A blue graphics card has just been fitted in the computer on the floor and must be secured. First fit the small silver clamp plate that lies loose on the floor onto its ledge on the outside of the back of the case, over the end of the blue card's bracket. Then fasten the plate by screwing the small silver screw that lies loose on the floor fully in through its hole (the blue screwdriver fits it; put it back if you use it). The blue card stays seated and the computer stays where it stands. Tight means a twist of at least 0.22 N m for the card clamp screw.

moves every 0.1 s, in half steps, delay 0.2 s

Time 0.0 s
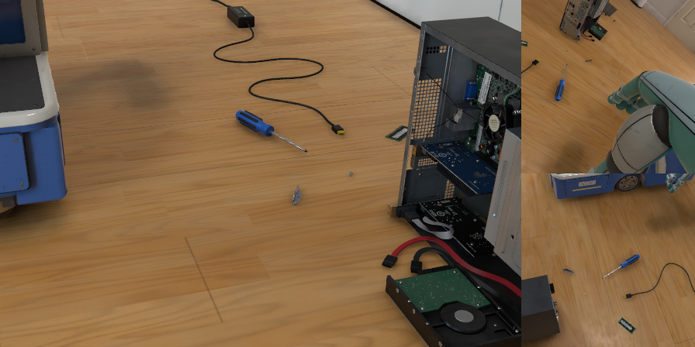C529 R456571602500600500531500405114t518487647i525624648m505625649r485625645l467623622e406438560

hold
Rm500498500
Ri497500500m500477498r500488501l500497501
Ri495500500m500448482r500451492l502474508
Ri494500499m502436454r502430465l507437495
Rm503455450r503442437l509429462
Rm502481465r503474445l506455446
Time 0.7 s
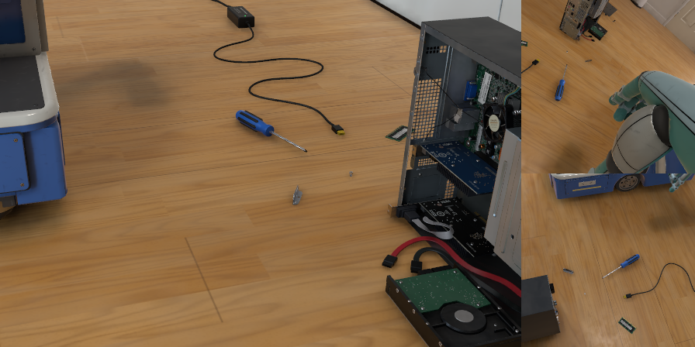C529 R456571602500600500531500405098t518487647i521623648m504583639r485590642l468605629e406438560

Rl501488458
Rm500498492l500500484
Ri499501500m500500494r500500498l500501493
R528506496502492501500t500503501i499498500l501501496
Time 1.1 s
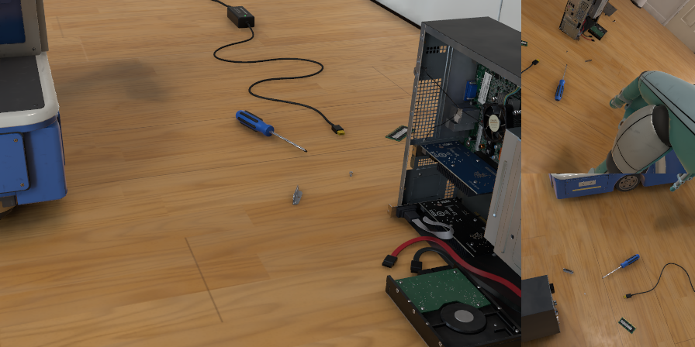C529 R456571602500600500531500405080t518487647i518619649m507551593r488548580l474546575e406438560

R572518490505478503500t500507501i500494500
R613528480509466505500t500510501i500491500
R636536474512456507500t500511500i500490499
R645538467512452507500t500510500i500490500
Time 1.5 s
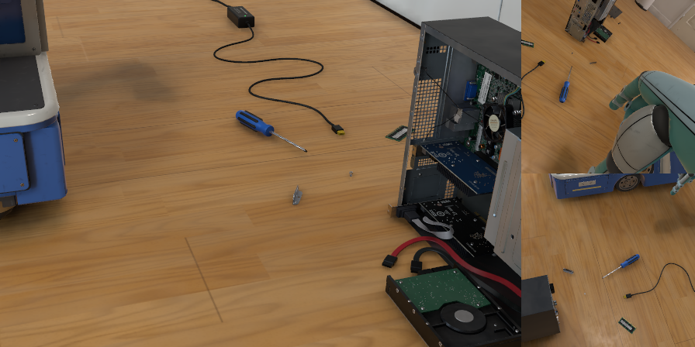C529 R464573601498600502539502408070t518494648i518612650m507552588r488548579l475547571e410439559

R648538462510450506500t500510500i500490498
R645536455509448505500t500510499i500490492
R639536450507446504500t500510495i500490486
R629538443507446504500t500511488i501491483e559528442
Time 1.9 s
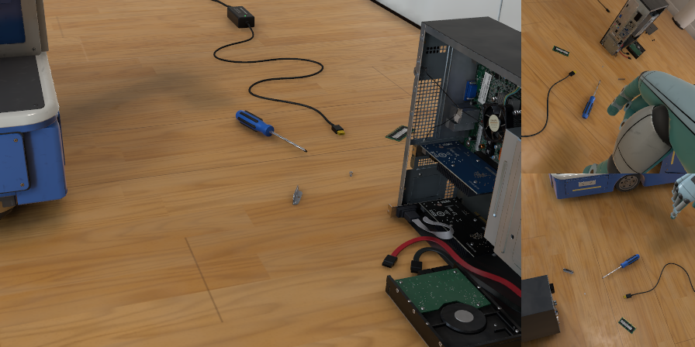C529 R486579596492600506560510421050t518507648i518598646m507552588r488548579l475547571e421442553

R623536442506446501500t500511483i500497492
R614538437505446503500i501497494
R608538435503446502500t501504491
R599538432503446502500t500502500i500497499l500500499
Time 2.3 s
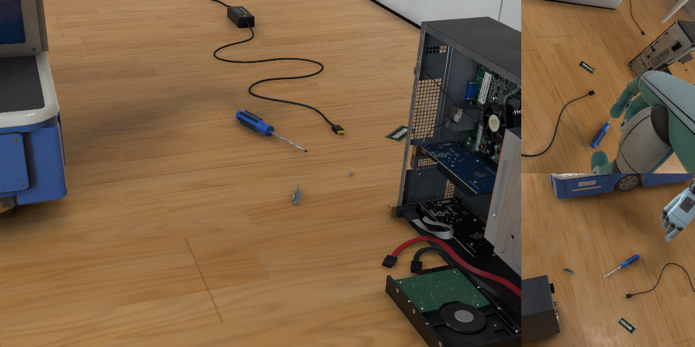C529 R505584587487599506580514442031t519522632i519590631m507552588r488548579l475547571e431446544

R590540426503446502500t500506499i501495498m500500497r500500497l500500497
R582540424502446501500t500500501i500499500m501500500r500499500l501500500
R576542422502446501500t501499498i500502500m500500501r500500501l500500501
R570542421502446501500
